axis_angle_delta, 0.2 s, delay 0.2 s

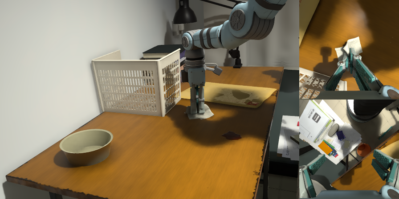R 454 -212 150, 0 0 -100, 0 100 0, 120. L 445 316 25, 0 0 -100, -94 35 0, 2. Camera -419 757 395, 90 -29 -32, -33 -94 -10

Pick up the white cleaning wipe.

right position: 0.0 0.0 0.0; rotation: -0.59 -0.75 -0.29 0.1; gripper: 12.0
left position: -6.8 -1.4 3.8; rotation: -0.66 0.74 0.11 0.2; gripper: 0.0
